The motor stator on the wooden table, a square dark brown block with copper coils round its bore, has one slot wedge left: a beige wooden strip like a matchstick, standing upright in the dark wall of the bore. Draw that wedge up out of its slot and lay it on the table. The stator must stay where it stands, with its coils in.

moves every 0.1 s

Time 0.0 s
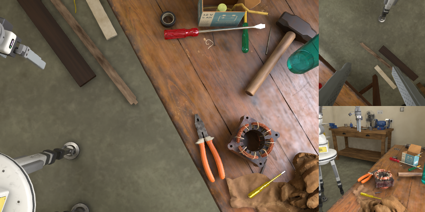C581 R426668302500600500404500530080e383575234

hold
R501500500
R507502502501498499500
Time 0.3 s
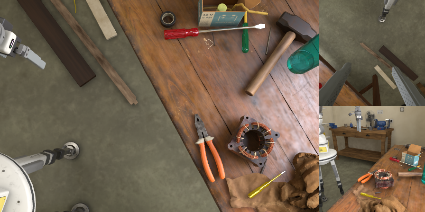C581 R426668302500600500404500530080e383575234

R516504504502496497500
R527506506503493495500
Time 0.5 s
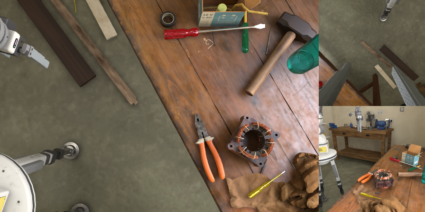C581 R429669303502600501404501527080e384575235

R538508508504490493500
R550510509504487490500
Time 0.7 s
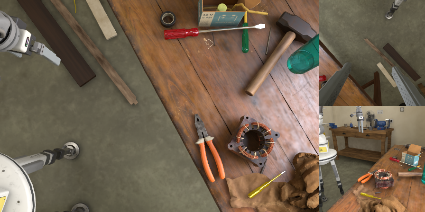C581 R436670304506600504402505521080e386576237

R561513508504484487500
R570513507504480485500
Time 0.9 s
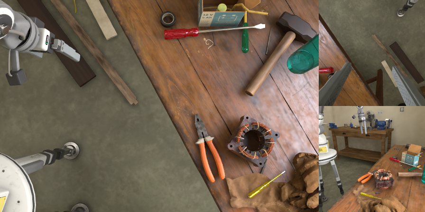C581 R447673306513599507401513510080e390578239

R579513504502478482500
R585513499500476480500
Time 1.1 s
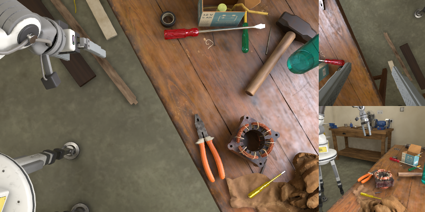C581 R459675307520597511402520499080e395580242

R591513494498474477500
R595513488496472475500
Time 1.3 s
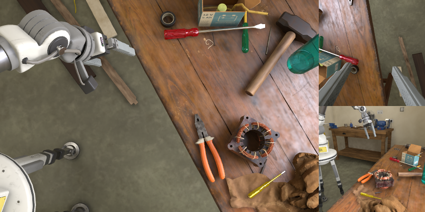C581 R481679306535592516410538478080e402583244

R594512483493471474500
R594511476490471473500
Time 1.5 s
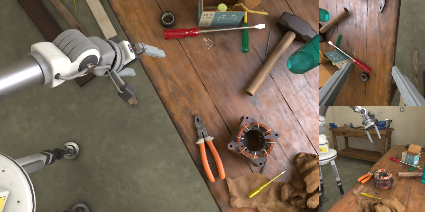C581 R495681304544588519420548464080e410587244

R590511471487471472500e538522498
R583510466484471471500e536524496
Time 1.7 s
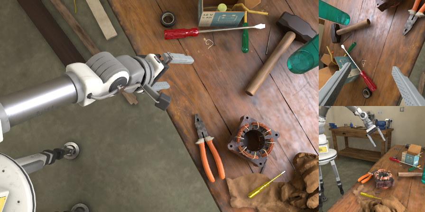C581 R519684297558578523444558441080e419591243

R577510463482472471500e536525493
R571510459480474472500
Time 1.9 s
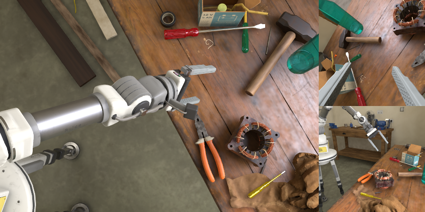C581 R535686289567569526470558424080e426597242

R561510459480476474500
R551510459479478475500e530525484
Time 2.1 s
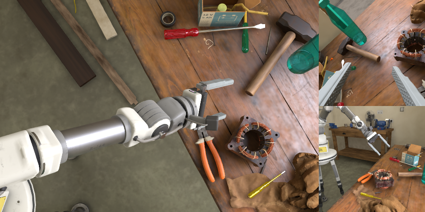C581 R544687283573563528488552416080e433602239

R542510460480480477500e526524483
R535509463481482478500e523523484
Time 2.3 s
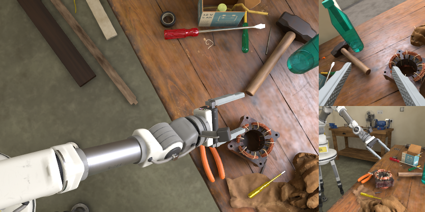C581 R556690273579553532513536408080e439607235

R528509466483484481500e520521484
R521508471485487483500e517519485
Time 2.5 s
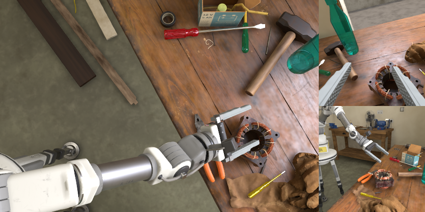C581 R562692266582546535528521406080e443611231

R515507476488490486500e513515487
R511506481490493489500e510512490
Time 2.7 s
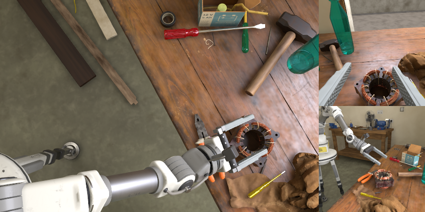C581 R565694261583541537537509408080e446614229

R507504486493495493500
R504503492496497496500
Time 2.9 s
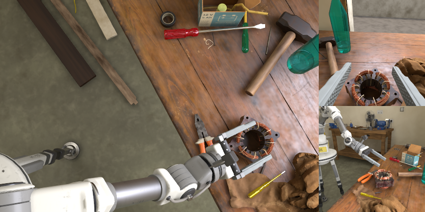C581 R567694258584539538540503408080e447616227

hold
hold
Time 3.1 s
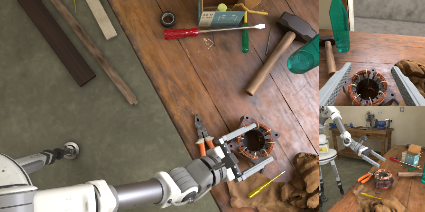C581 R567695257584538539542500409080e448617227

hold
R500503500500500500460
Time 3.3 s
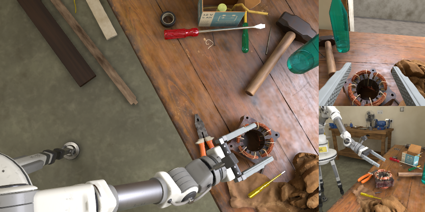C581 R567695257584538539542500409080e448617227

R501506501500500500460
R503510502500500500460
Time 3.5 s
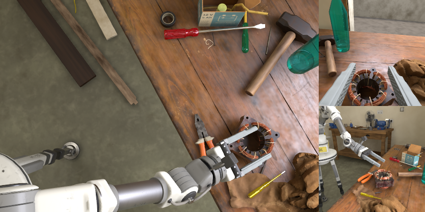C581 R568696257584538539542500409056e448618227

R504513503500500500460
R505516503500500500467
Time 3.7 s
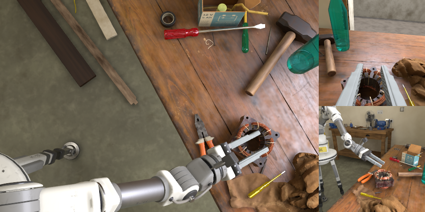C581 R568698257584538539542500409027e449620228

R505518504
R506519504
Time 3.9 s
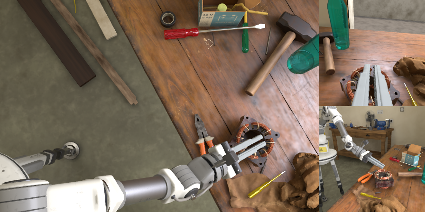C581 R569702258584538539542500409007e451623228

R506519504
R507517504
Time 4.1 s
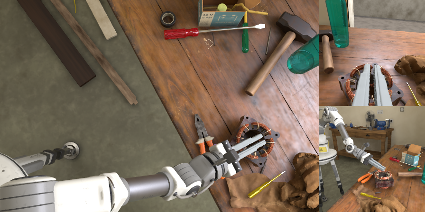C581 R571706259584538539542500409007e452626229

R507515504
R506513503
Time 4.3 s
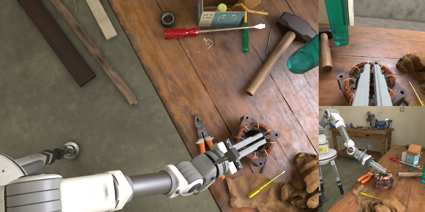C581 R572709260584538539542500409007e453630230

R506510503
R506508503
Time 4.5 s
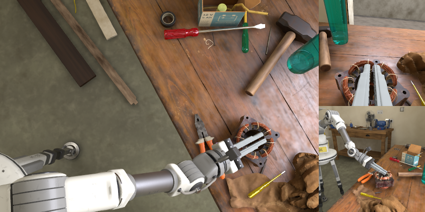C581 R573711260584538539542500409007e454632230

R506506503
R505504502
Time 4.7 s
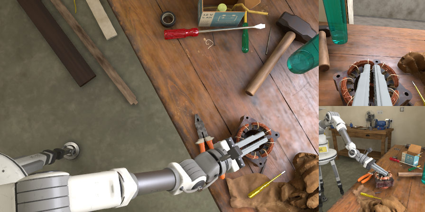C581 R575713261584538539542500409007e455635230

R504502502e503506496
R504501502
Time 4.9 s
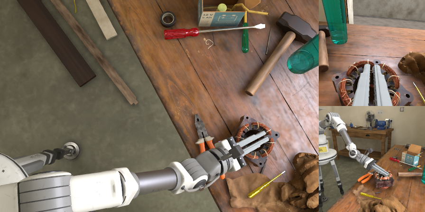C581 R576713262584537539542500409007e455636230

R504501501
R503501501
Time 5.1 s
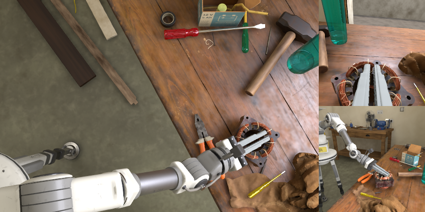C581 R576713262584538539542500409007e456637229

R502500501
hold
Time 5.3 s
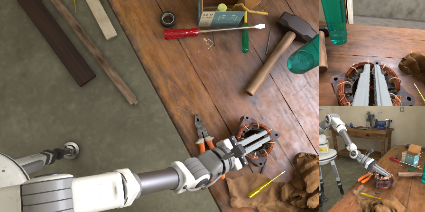C581 R577713262584538539542500409007e456637229

R501500501
hold
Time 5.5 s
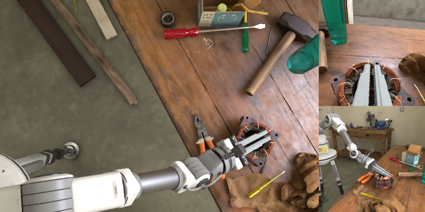C581 R577713262584538539542500409007e456637229

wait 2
R500501500
R500502500
